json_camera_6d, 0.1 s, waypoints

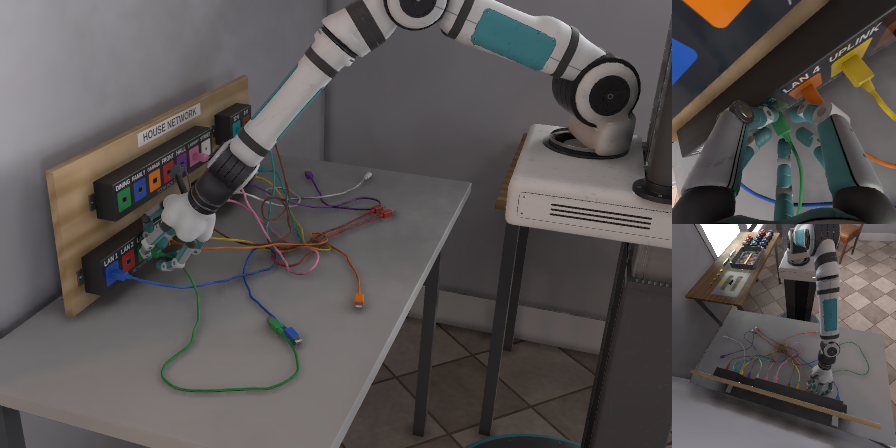R -330 51 1418, -62 60 50, 71 70 5, 32, tips 0 -24 147, 23 -7 147, 14 19 147, -14 20 147, -23 -8 147. Base. Camera 707, 3 -91 -41
{"arm": {"position": [-0.330, 0.051, 1.418], "rotation": [0.327, -0.387, 0.862, 0.711, 0.702, 0.046], "gripper": 0.032, "thumb": [0.000, -0.024, 0.147], "index": [0.023, -0.007, 0.147], "middle": [0.014, 0.019, 0.147], "ring": [-0.014, 0.020, 0.147], "little": [-0.023, -0.008, 0.147]}, "base": [0.000, 0.000, 0.000]}

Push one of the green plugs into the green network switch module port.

{"arm": {"position": [-0.330, 0.051, 1.418], "rotation": [0.328, -0.381, 0.865, 0.687, 0.724, 0.058], "gripper": 0.032, "thumb": [0.000, -0.025, 0.148], "index": [0.022, -0.008, 0.147], "middle": [0.014, 0.019, 0.147], "ring": [-0.014, 0.018, 0.147], "little": [-0.022, -0.007, 0.147]}, "base": [0.000, 0.001, 0.001]}
